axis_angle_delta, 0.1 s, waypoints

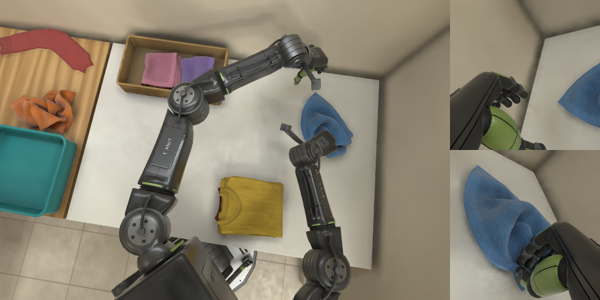R 602 143 16, 11 -11 -99, 99 1 11, 2, tips 16 42 122, 21 57 124, 4 59 124, -13 57 122, -28 60 109. L 682 348 133, 3 -4 -100, -99 11 -3, 72, tips 15 -4 125, 21 -90 125, 4 -90 126, -13 -91 122, -28 -92 108. Base. Camera 227 179 897, 11 16 -98, 82 -57 0

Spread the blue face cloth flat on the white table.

right position: 0.0 -0.1 -0.4; rotation: -0.38 0.93 0.03 0.5; gripper: 0.0; thumb: 0.6 3.6 -2.4; index: -0.1 -2.2 -1.1; middle: 0.1 -1.3 -0.6; ring: 0.0 -0.2 0.0; little: 0.0 -0.3 0.0
left position: 0.0 0.1 0.0; gripper: 7.2; thumb: 0.0 0.0 0.0; index: 0.0 0.0 0.0; middle: 0.0 0.0 0.0; ring: 0.0 0.0 0.0; little: 0.0 -0.1 0.0
base: 0.0 0.0 0.0
